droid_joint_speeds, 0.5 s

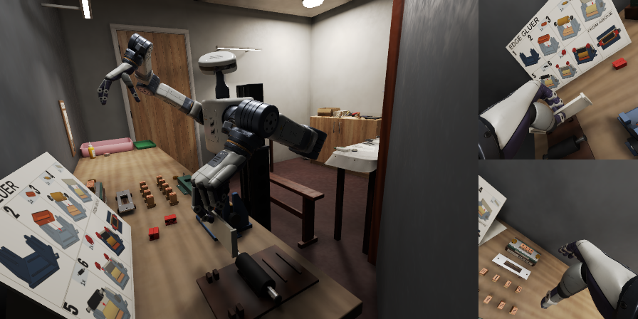R joints 123 5 -77 78 -97 101 -108, 516 72 382, 0 0 -100, 100 0 0, 96, tips 15 -12 123, 21 106 124, 4 106 125, -13 107 122, -28 104 102. L joints -39 76 62 83 89 -73 -20, 425 670 134, 5 1 -100, -100 0 -5, 1, tips 15 -37 123, 23 -53 125, 6 -53 125, -10 -42 56, -22 -42 51. Torso joints 593. Base. Camera 584 1089 370, -47 -84 -26, -86 50 -6

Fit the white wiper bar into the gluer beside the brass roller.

[0.00, 0.00, 0.00, 0.00, 0.00, 0.00, 0.00, 0.00, 0.000, 0.000, 0.000, 0.000, 0.000, 0.000, 0.000, 0.000, 0.000, 0.000, 0.000, 0.000, 0.000, 0.000, 0.000, -0.05, -0.22, 0.30, 0.87, -0.18, -0.37, 0.66, 1.00, 0.000, 0.000, 0.000, 0.000, 0.000, 0.000, 0.000, 0.000, 0.000, 0.000, 0.000, 0.000, 0.000, 0.000, 0.000, -0.001, 0.000, 0.000, 0.000]
